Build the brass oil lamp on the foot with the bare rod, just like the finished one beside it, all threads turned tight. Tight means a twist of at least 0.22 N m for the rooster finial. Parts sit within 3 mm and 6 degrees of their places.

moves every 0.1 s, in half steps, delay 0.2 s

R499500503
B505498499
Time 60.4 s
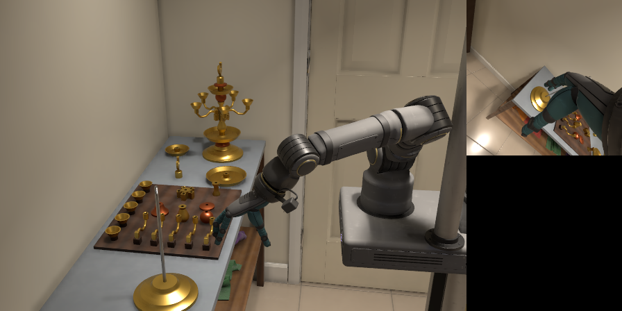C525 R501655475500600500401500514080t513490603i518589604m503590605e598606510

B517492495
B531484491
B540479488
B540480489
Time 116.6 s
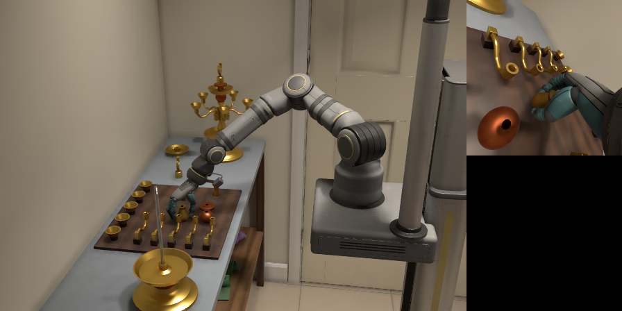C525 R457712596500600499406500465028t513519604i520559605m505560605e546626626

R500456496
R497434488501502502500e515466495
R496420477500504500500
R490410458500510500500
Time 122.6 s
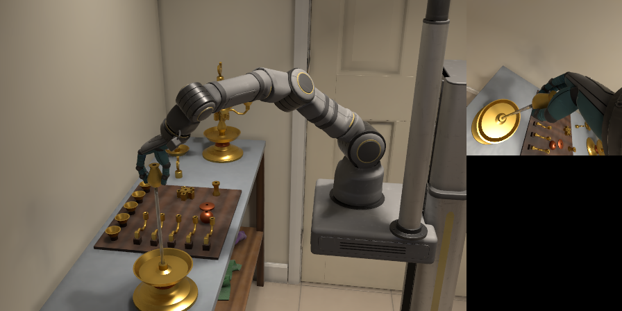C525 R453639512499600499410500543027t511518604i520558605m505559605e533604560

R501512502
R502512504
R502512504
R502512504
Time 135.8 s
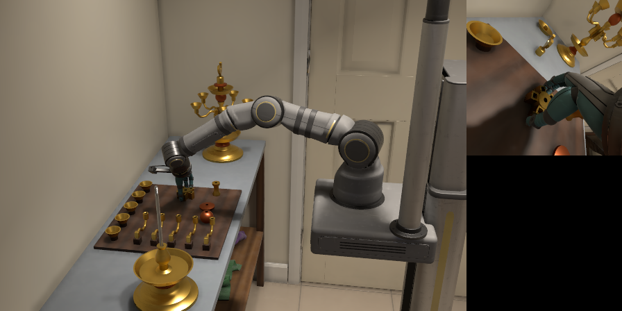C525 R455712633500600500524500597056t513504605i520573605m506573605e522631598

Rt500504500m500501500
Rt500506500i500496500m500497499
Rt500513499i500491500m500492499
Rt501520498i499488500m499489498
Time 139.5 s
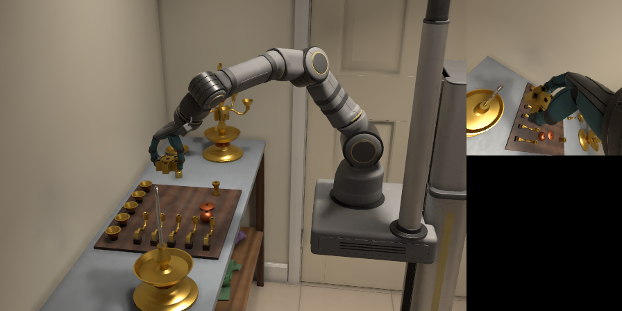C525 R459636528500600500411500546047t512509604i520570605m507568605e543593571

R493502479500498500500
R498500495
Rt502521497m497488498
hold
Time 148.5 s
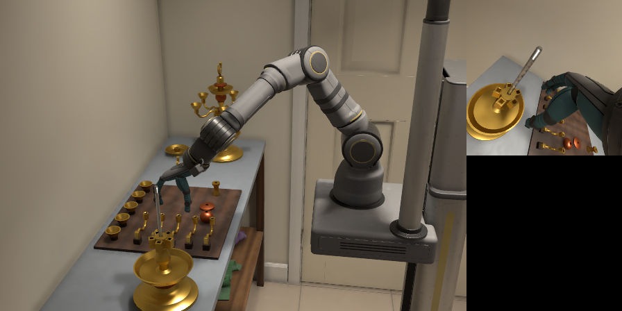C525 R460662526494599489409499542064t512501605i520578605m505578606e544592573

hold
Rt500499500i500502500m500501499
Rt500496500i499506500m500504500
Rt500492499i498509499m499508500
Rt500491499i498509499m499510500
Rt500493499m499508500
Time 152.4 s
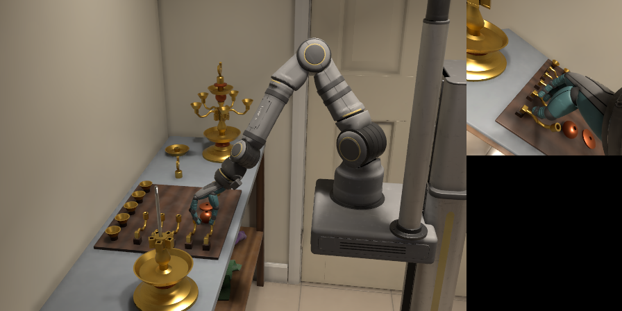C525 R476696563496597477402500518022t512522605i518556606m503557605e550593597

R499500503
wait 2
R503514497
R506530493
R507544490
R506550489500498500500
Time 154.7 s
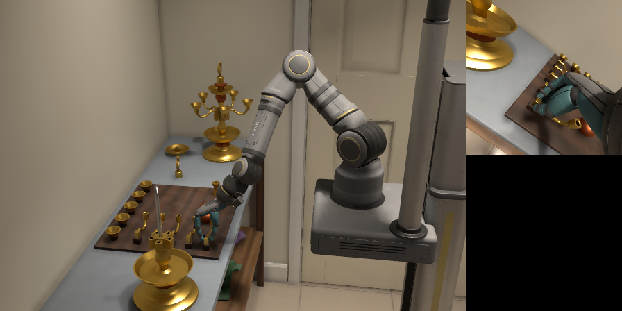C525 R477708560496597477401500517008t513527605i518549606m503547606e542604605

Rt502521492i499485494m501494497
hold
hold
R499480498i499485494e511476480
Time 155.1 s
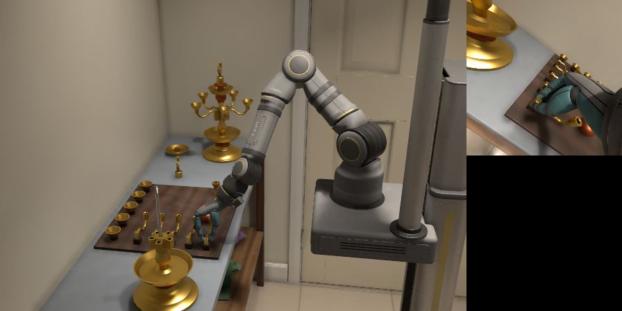C525 R477708560496597477401500517006t512529605i518548606m504547605e542604605

R496460495502500499500e521458464
R489440485504498500500e526444442
R480434472508494499500
R464434446513488501500
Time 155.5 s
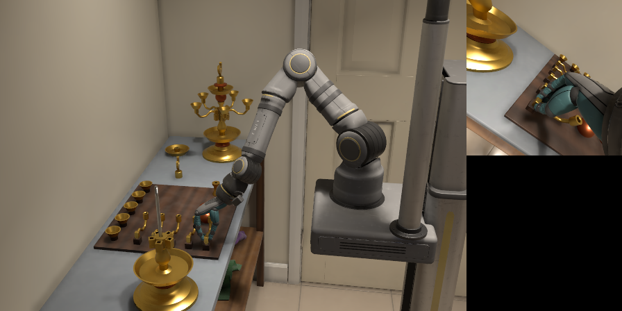C525 R476705560496597477401500517005t512529605i518548606m504547605e544599601

R450434424518482501500t504520492m500493496
R441424408516474501500
R437410405509466500500e495494460
R441394415500460500500e493508510
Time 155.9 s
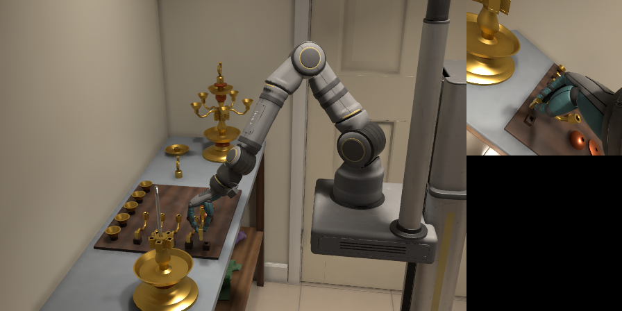C525 R472696553497598483401500512005t512529605i518548606m504548606e545594591

R446384425493456499500e486526552
R447380436490452498500
R445382442489450496500
R437394448492448497500
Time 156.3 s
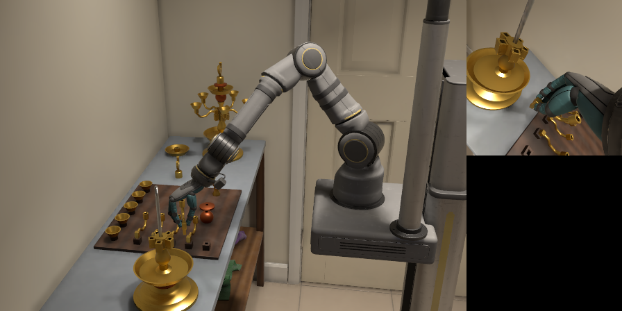C525 R462679538501599485400499491005t512529605i518548606m504548605e543595591

R432414452497448499500
R442448445500452500500
R458480438503458501500
R482506440501472502500
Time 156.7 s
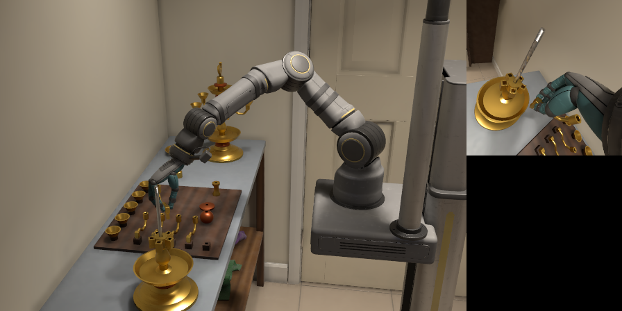C525 R453663530507598483407500464005t512529605i518548606m504548605e533607596

R499520450t505520492
R507520468501494502500
hold
hold
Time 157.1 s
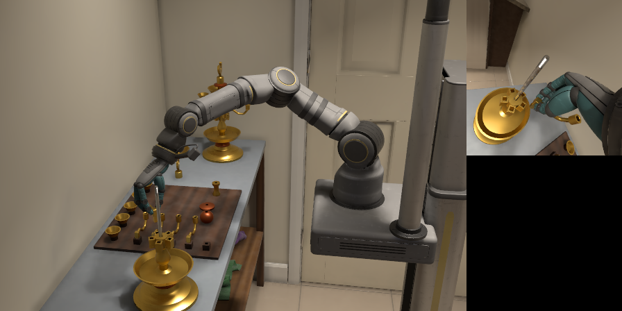C525 R449663521509598485413500451005t512529605i518548606m504548605e528612592

hold
R501500502
hold
hold
hold
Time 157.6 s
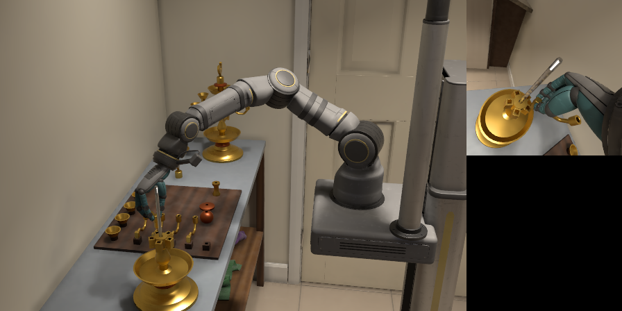C525 R450665519509599485413500450005t513529605i518548606m504547605e528612591

hold
R501500502499504503500
R504504500500508504500
R504508500500510504500
R504508500500510504500
R503508501
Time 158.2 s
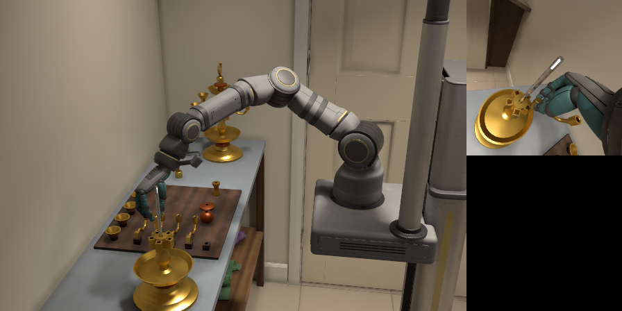C525 R450665519507599485412499452005t513529605i518548606m504547605e528611591

R503506501
R503508501
R501510502
R501512502
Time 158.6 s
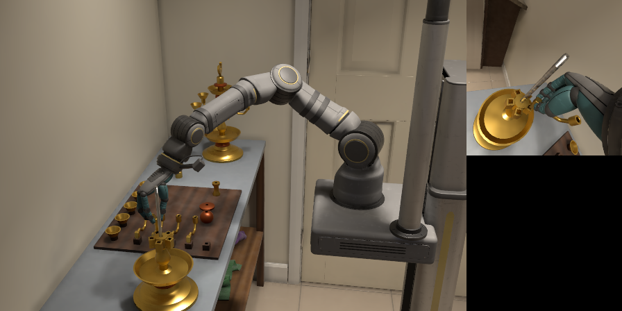C525 R451667519505599485411498455005t513529605i518548606m504547605e530609591

R501514502e494510505
R501514502e494510505
R499514503e495508504
R499514503
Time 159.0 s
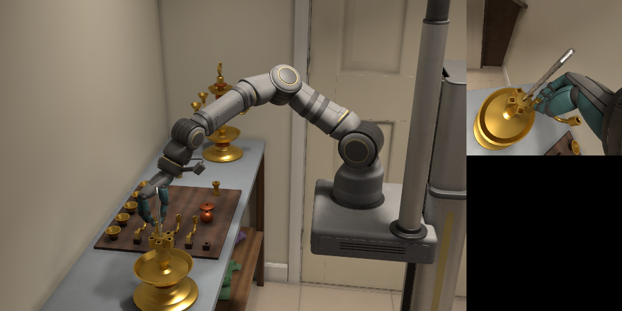C525 R451669519505599485411498455005t513529605i519548606m504547605e529610591

R501516502
R500512500
hold
hold
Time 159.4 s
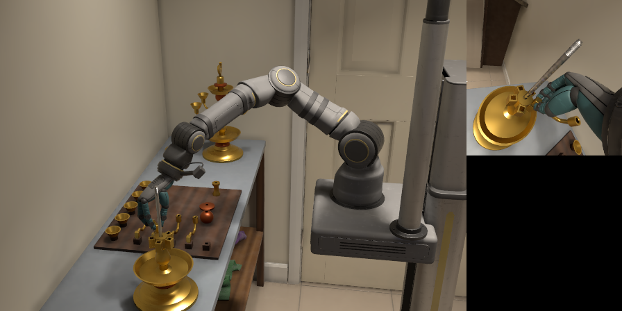C525 R451672519505599485411498455005t513529605i519548606m504547605e528611591

R501500502
hold
hold
hold
Rt502510497i499492497m500496498
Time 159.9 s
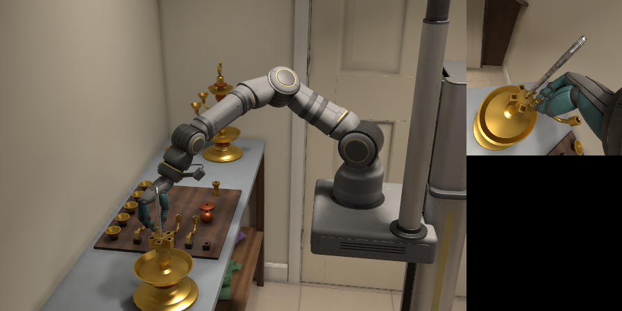C525 R451672519505599485411498455005t513529605i519548606m504547605e528611591

Rt500499500i500499500m500499500
Ri500501500m500501500
Rt500499500i500502500m500502500
Rt500499500i500502500m500503500
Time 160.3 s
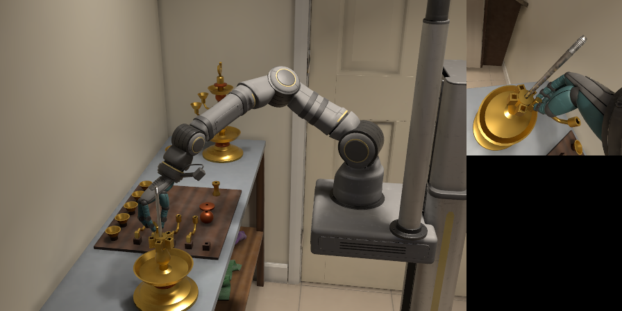C525 R451672519505599485411498455007t513528605i519549606m504548605e528611591

Rt500498500i500502500m500503500
Rt500496500i500505499m500504500
Rt500497500i499504499
Rt500499500
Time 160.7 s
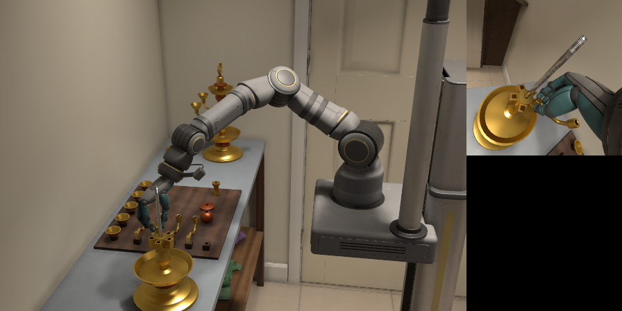C525 R451672519505599485411498455012t513526605i519551606m504551605e528611591

Ri499500500m500501500
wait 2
R500480504
R499460507
R498438510
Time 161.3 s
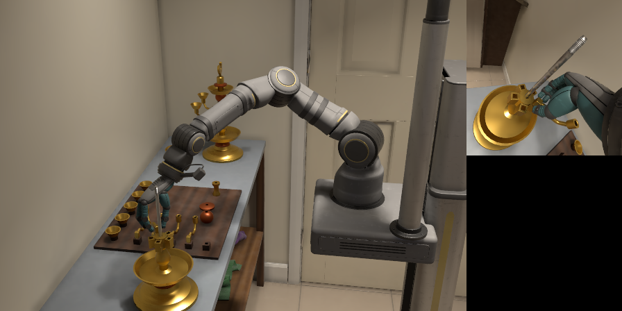C525 R451672519505599485411498455017t513524605i517554606m504554605e528611591

R498424510
R502414510500502500500
R509404511500506500500t500499500i500502500m499502500
R530400517499518503500t500498500i500503500m499503500e547448507
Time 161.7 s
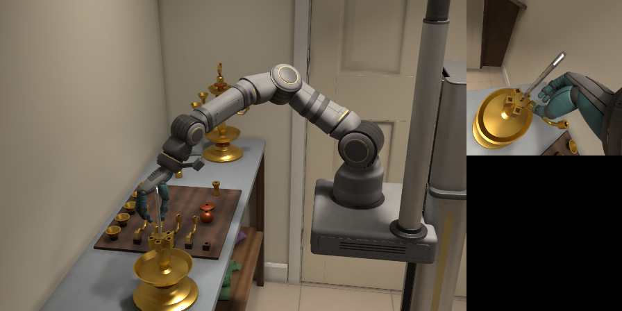C525 R450663520505599485411498455017t513524605i517554606m504554605e530608591

R553404524500528504500
R573414530500538504500
R582432535500544504500
R579462543500548504500
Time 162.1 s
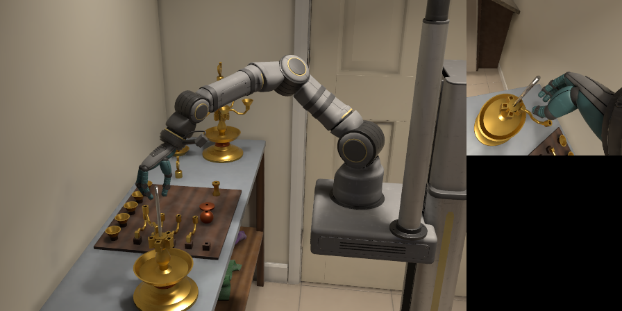C525 R453650522503599484408497462021t513523605i517556606m503556605e536602592

R570496554502550504500
R558536566503550501500
R548568577503550501500
R543590584502550499500
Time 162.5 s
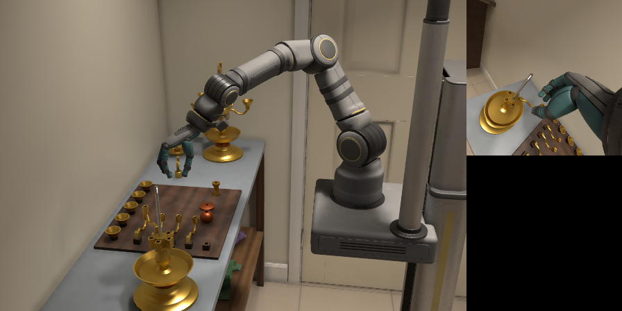C525 R467642529495599484401493488022t512522605i517557606m503557605e559586588

R538600588502550499500
R532606591502548499500
R522606591501542497500
R504606591497530497500
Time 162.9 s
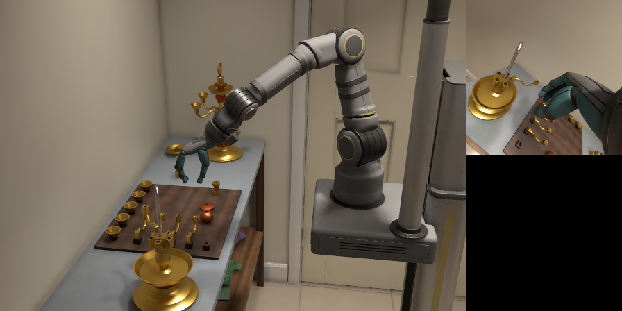C525 R473656542491599487401493515022t512522605i517557606m503557605e569582578

R482608587492514497500e432524564
R459608584488498497500e413540588
R443608577484486494500
R440606562484480494500
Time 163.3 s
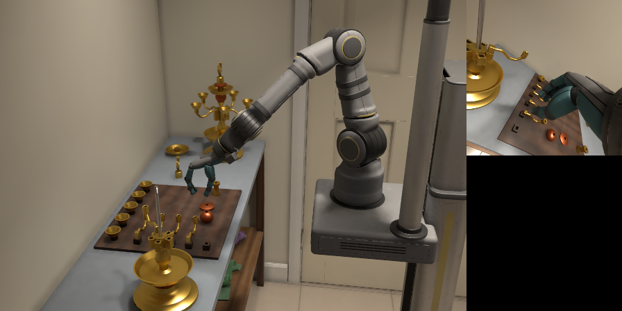C525 R474670554490599488405494530022t512522605i517557606m503557605e565583581

R448606546487482495500
R465592525492486497500
R479574507496492500500
R489546500
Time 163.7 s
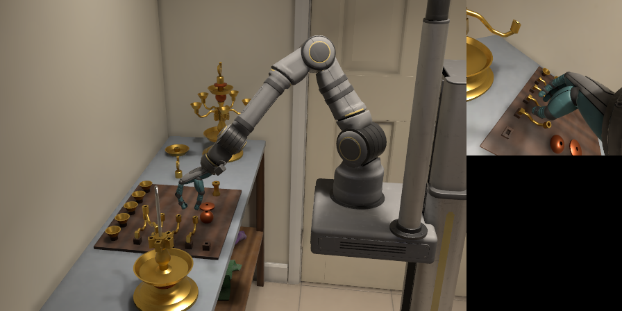C525 R465689565495597478402500522022t512522605i517557606m503557605e547595598

hold
hold
R500500500
hold
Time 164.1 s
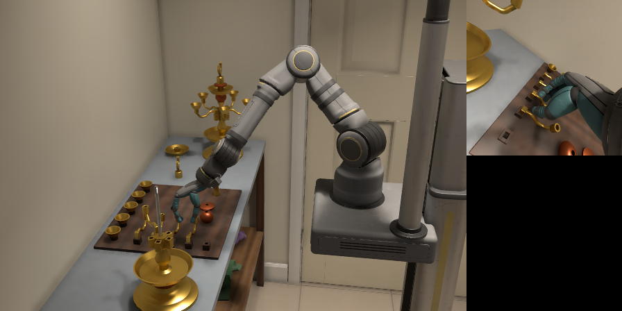C525 R463696565496597477402500519022t512522605i517557606m503557605e543599601

hold
hold
R503514497
R507528492500498500500
R510544489
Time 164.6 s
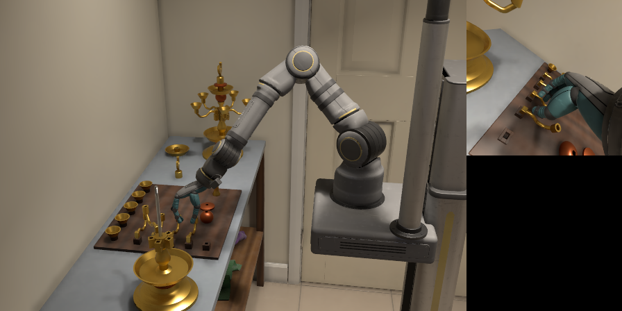C525 R463696565495597477402500519022t512522605i517557606m503557605e543599601

R509550487500496500500
R506548489
R502544490
R499530494
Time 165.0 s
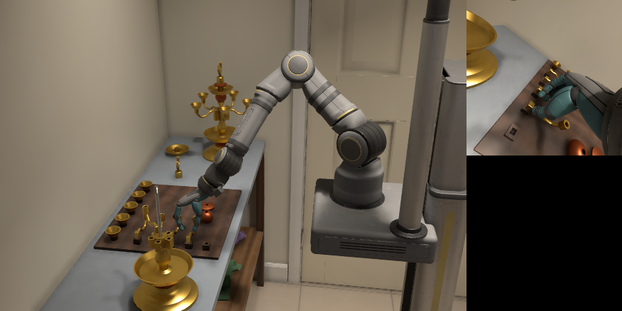C525 R465704563496597477402500518022t512522605i517557606m503557605e540605605

hold
R500506500
Rt500505500i500496500m500497500
Rt500507500i500494500m500495500
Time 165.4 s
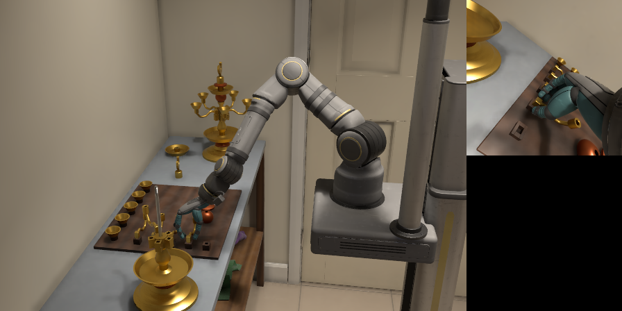C525 R465707562496597477402500517022t512522605i517557606m503557605e538609606

Rt500507500i500494500m500495500
Rt500506500i500494500m500494500
Rt500506500i500494500m500494500
Rt500501499i500499499m500494499
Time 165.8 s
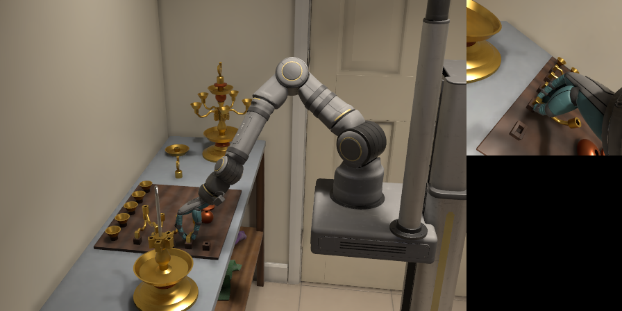C525 R465708562496597477402500518010t513529605i517551606m503551606e538609606

Rt500504499i500496499m500499500
Rt501512496i500492497m501498498
Rt502519494i499487496m501496498
Rt502523491i499485494m501494497
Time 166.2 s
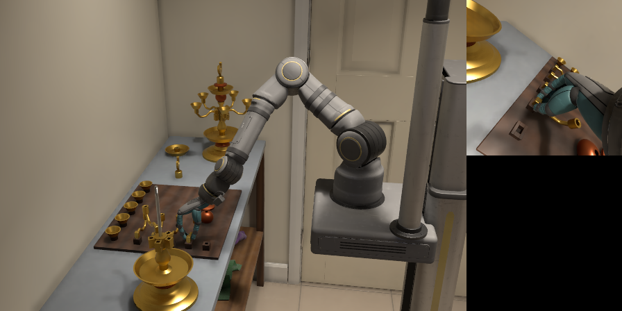C525 R465707562496597477402500517008t512529605i518550606m503548606e538609606

Rt502522491
Ri499485494m500493497
hold
hold
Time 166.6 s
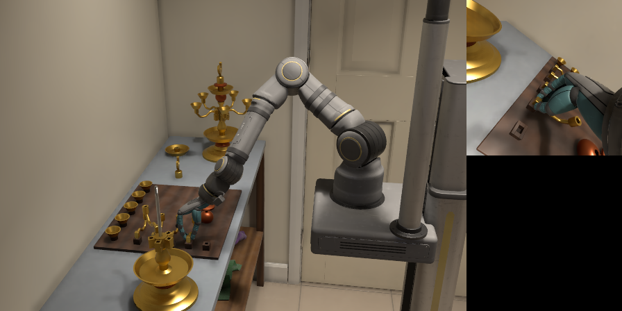C525 R465708562496597477402500518005t512531605i518549606m504548605e538609606

R500478500
R499458498500502500500
R498438490500504500500
R496430476501510502500
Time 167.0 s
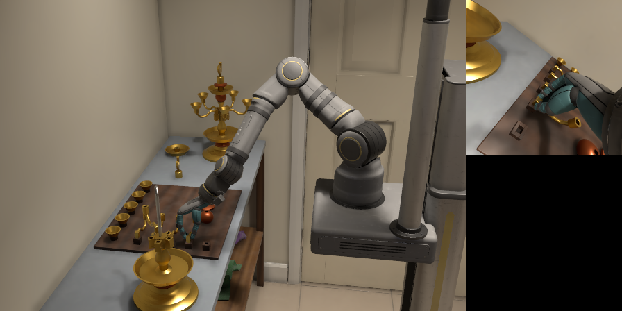C525 R465706562496597477402500518005t512531605i517549606m503548605e538609606

R488424450503520503500
R482420427505532502500
R478412407505540502500
R478406394505542498500
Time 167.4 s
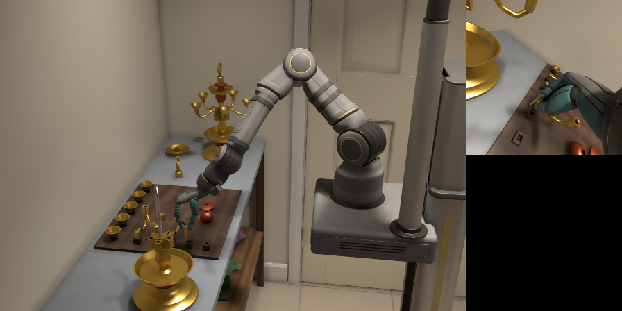C525 R463696558494597478403499524005t512531605i517549606m503548605e541601601

R486398392505542496500
R496392394504542494500
R510384401502540495500
R517382407502538495500e494496439
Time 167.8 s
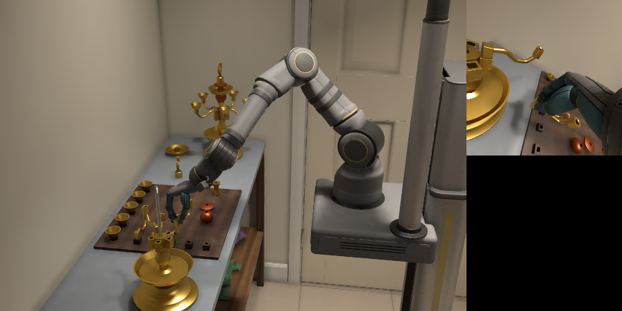C525 R460679540490598483412499547005t512531605i517549606m503548605e539597586

R511404409501534497500e483510438
R502436411501528497500
R488476426501520497500
R480506446
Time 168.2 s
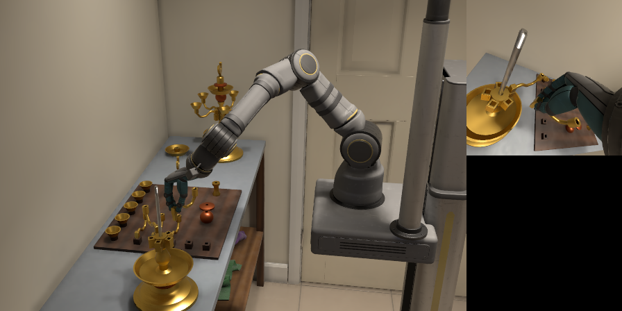C525 R461664526489598486423500563005t512531605i517549606m503548605e537598576

R481516469
hold
R494504496501500502500
hold
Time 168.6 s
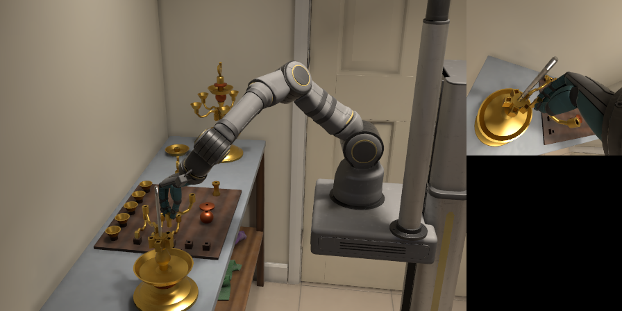C525 R459665518489599487426501567005t512531605i517549606m503548605e532603570

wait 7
R502498504
hold
hold
hold
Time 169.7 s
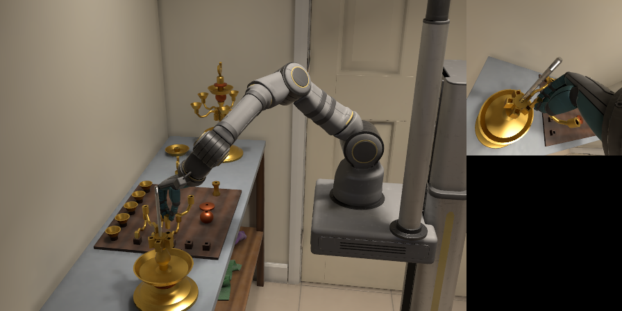C525 R458665518488599488426500567005t512531605i517549606m503548605e532603570

hold
R498500501503504497500
R496504500506508493500
R495508498507510490500t504521491
R496510500507508492500
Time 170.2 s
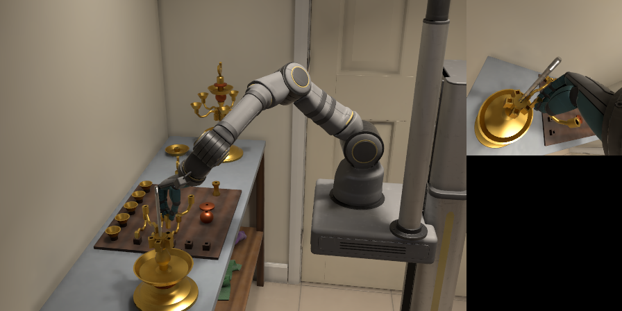C525 R458665518490599489427500568005t512531605i517549606m503548605e532603569

R498508501504506494500
R500506500
R501506502
R501508502500500500500
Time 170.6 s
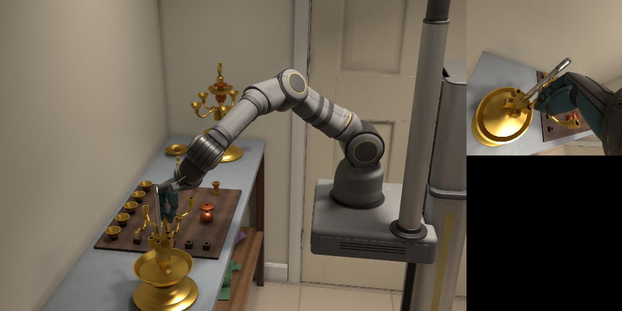C525 R458667518493599492429501571005t513531605i517550606m503548605e530606566

R501510502
R499512503
R499512503
R499498503
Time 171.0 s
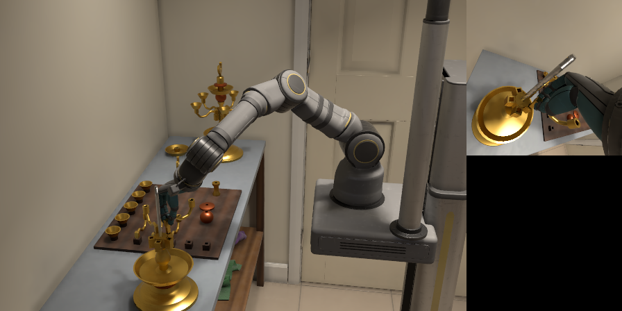C525 R458668518493599492429501571005t513531605i517549606m503548605e530606566

hold
hold
hold
Rt502521492
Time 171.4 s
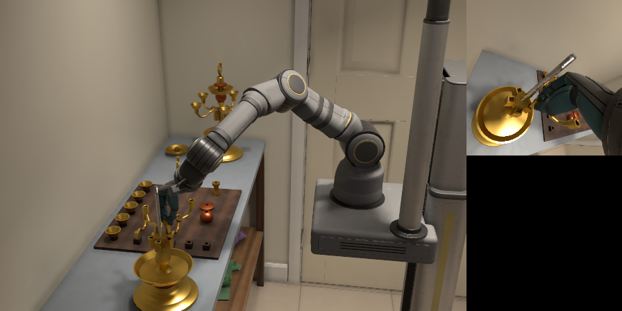C525 R458668518493599492429501571005t513531605i517549606m503548605e530606566

hold
hold
R501492502
R501486502
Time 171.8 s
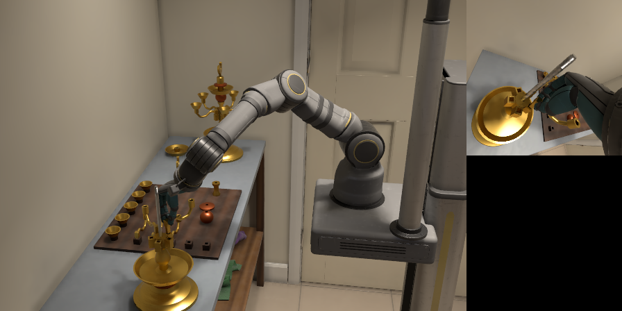C525 R458668518493599492429501571005t512531605i517549606m503548605e530606566

hold
hold
hold
hold
